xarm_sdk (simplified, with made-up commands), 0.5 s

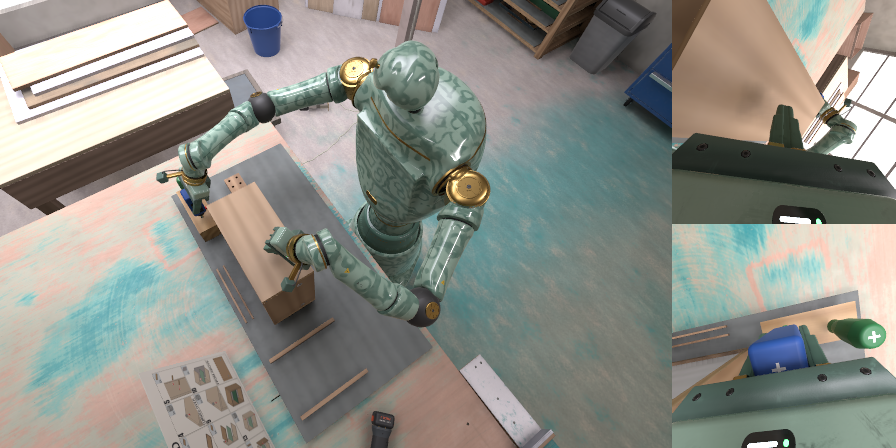R 673 -255 172, 34 -1 -94, 0 -100 1, 42. L 560 73 331, 35 -61 -71, 35 -62 70, 0. Base. Camera 647 444 1183, -28 -35 -89, -83 56 4
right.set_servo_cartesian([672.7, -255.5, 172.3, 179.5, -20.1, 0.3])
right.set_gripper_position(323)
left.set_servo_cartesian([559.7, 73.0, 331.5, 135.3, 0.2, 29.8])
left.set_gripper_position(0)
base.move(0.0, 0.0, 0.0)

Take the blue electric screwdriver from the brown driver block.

right.set_servo_cartesian([672.1, -254.6, 206.4, 179.9, -19.9, 0.2])
right.set_gripper_position(247)
left.set_servo_cartesian([559.4, 73.2, 331.7, 135.2, 0.2, 29.8])
left.set_gripper_position(3)
